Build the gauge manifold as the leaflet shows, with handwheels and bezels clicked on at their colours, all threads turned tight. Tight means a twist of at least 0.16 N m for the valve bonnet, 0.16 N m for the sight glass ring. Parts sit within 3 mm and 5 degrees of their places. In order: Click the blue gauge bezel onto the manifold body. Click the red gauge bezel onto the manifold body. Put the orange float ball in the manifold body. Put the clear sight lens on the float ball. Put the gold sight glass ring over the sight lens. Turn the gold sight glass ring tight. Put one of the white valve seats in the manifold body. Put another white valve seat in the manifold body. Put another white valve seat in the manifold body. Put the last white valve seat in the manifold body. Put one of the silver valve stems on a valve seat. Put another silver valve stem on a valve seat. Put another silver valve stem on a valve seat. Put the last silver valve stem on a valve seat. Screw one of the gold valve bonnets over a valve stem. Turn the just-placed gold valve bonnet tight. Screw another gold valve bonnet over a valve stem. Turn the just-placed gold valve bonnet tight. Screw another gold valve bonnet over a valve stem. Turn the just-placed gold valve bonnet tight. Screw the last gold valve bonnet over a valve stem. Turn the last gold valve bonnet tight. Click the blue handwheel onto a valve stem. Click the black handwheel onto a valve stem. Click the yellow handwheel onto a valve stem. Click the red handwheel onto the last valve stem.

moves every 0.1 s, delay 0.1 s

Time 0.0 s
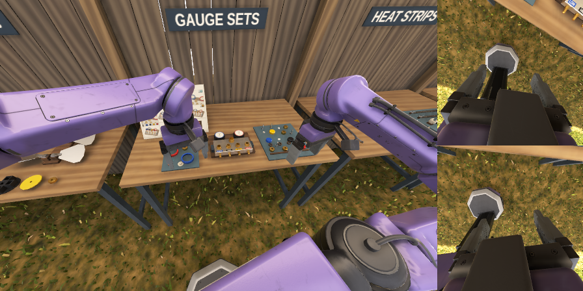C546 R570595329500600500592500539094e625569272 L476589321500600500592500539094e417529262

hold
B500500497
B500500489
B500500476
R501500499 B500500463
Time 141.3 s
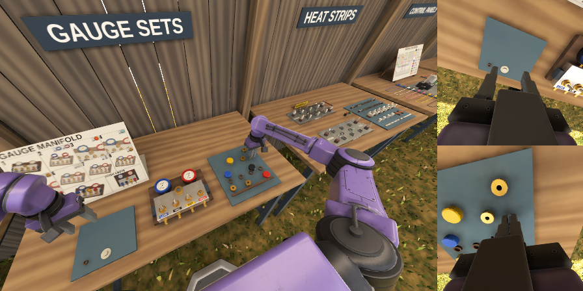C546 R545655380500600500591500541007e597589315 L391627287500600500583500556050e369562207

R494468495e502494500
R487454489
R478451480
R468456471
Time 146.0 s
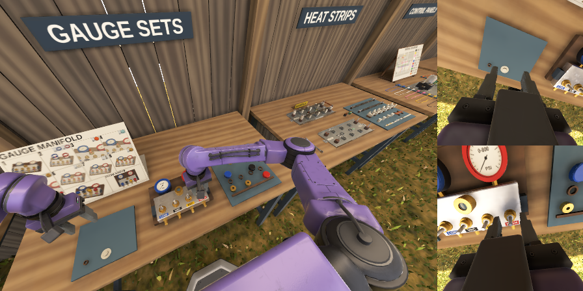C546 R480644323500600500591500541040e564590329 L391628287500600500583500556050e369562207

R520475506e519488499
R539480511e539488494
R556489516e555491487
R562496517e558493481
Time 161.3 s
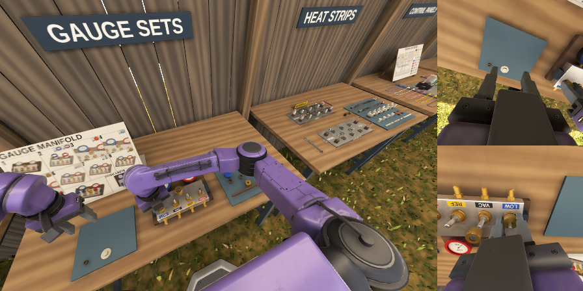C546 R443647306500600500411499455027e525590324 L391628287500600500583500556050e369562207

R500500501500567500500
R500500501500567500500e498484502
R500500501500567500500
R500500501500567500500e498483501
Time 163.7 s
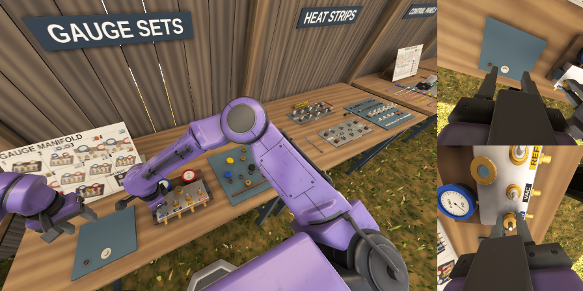C546 R443647306500600499566500425027e514547313 L392627287500600500583500556050e369562207

hold
R500500501501500500510
hold
hold
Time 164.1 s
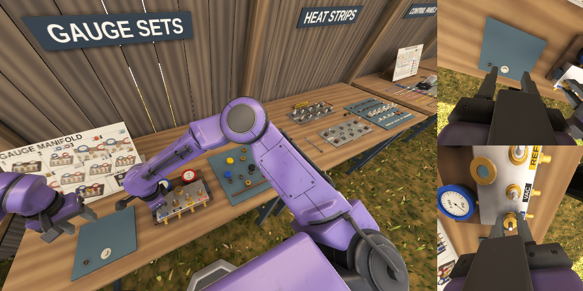C546 R443647306500600500566500425037e514547313 L391627287500600500583500556050e369562207

hold
R500499499500496500500
R500499499500477500500
R500500499499456500500
R501501500499440500500e509519515
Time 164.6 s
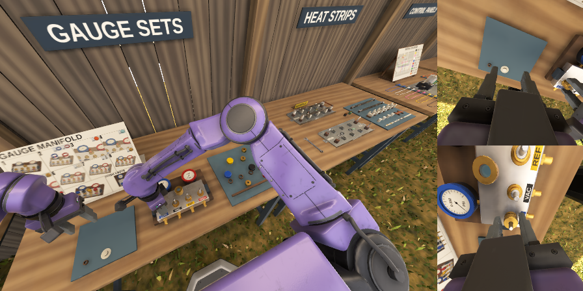C546 R443647306500600500576500435037e514548314 L392627287500600500583500556050e369562207

R500500501500434500500e511523517
R500500501500433500500
R500500500500433500500e509523513
R500500499500433500500
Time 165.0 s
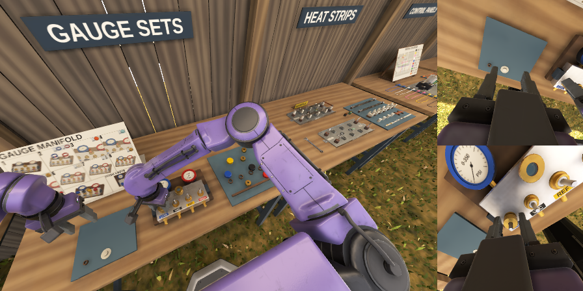C546 R443647306500600500600500508037e518556319 L391628287500600500583500556050e369562207

R500500500500433500500e509523511
R500500500500433500500
R501500501500434500500e508524509
R500500500500434500500
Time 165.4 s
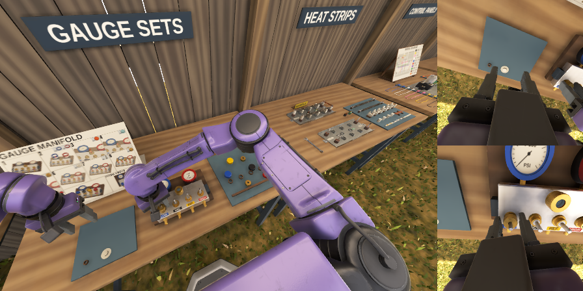C546 R443647306500600500563500578037e520564323 L391628287500600500583500556050e369562207

R500500500500434500500e506523506
R500500499500433500500
R500500500500433500500e505522504
R501500500500433500500
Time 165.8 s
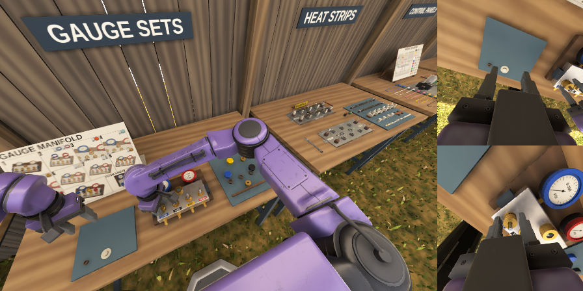C546 R443647306500600500487500599037e522571324 L392628287500600500583500556050e369562207

R500500500500433500500e505521502
R500500500500433501500
R500501500500433500500e504522501
R500500500500433500500
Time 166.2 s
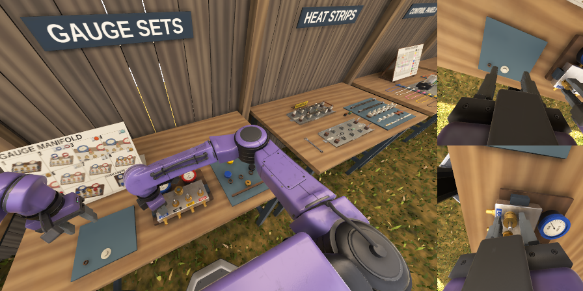C546 R443647306500600500419500559037e524578325 L391628287500600500583500556050e369562207

R500500500500433500500e502521499
R500500500500433501500
R501500500500433501500e503520499
R501500500500433500500
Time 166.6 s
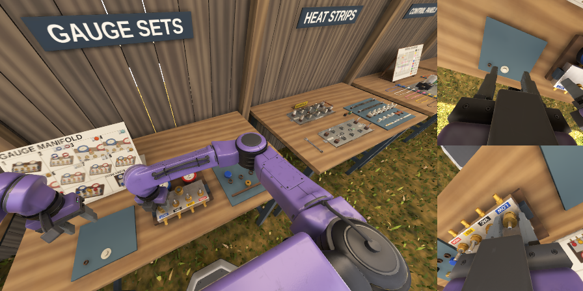C546 R443647306500600500402500481037e525585325 L392628287500600500583500556050e369562207

R500500499500433500500e501519497
R500500499500433500500
R500500499500434501500e501519496
R500500500500434500500
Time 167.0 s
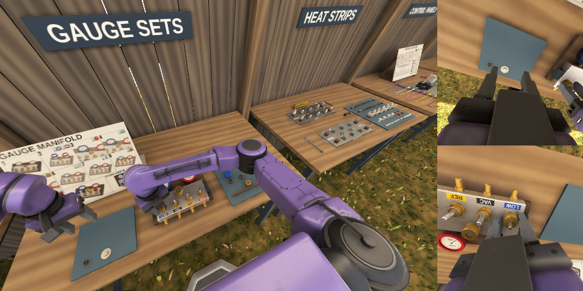C546 R443647306500600499446500416037e525590324 L392628287500600500583500556050e369562207

R500500500500437500500e501517496
R500500500500455500500
hold
R500500500
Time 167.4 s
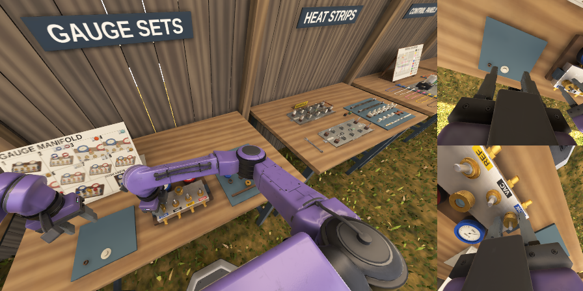C546 R443646306500600500511500401037e525595323 L391627287500600500583500556050e369562207

hold
hold
R500500500500500500464
hold
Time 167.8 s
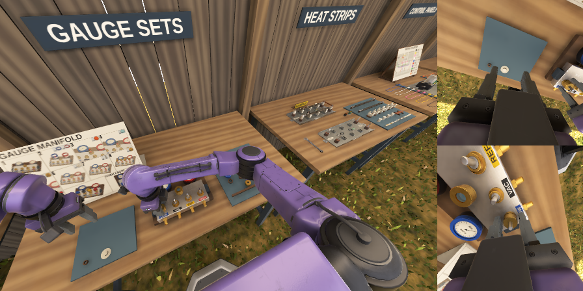C546 R443647306500600500512499401034e525595323 L391627287500600500583500556050e369562207

hold
hold
R500500500500512500500
R500500500500534500500e501493502
R500500500500554500500
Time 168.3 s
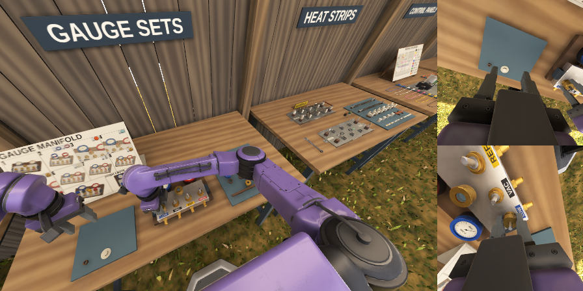C546 R443647306500600499506499400027e525593323 L391627287500600500583500556050e369561207

R500500500500564500500e501485504
R500500500500566500500e501485504
R500500500500567500500
R500500500500567500500e500484503
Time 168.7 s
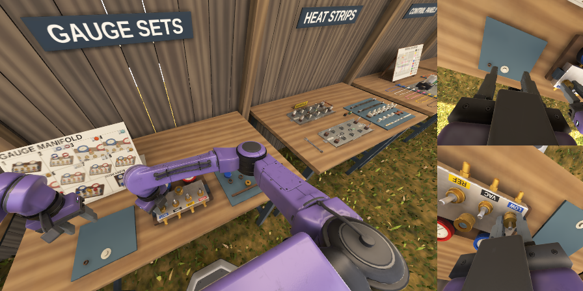C546 R443647306500600499436499423027e525588325 L391628287500600500583500556050e369562207

R500500500500567500500
R500500500500567500500e497485501
R500500500500567499500
R500500500500567499500e496483500
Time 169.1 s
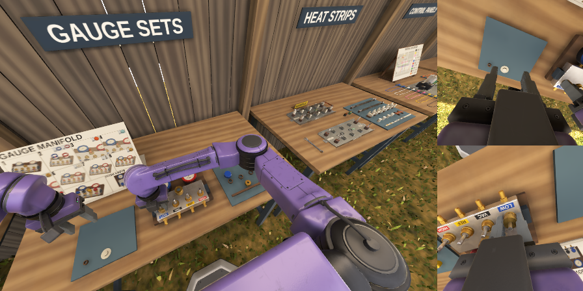C546 R443647306499600500400499494027e524582325 L391628287500600500583500556050e368562207

R500500500500567500500e496481500
R500500500500567500500e498483500
R500500500500567499500
R500500500500567499500e496482498
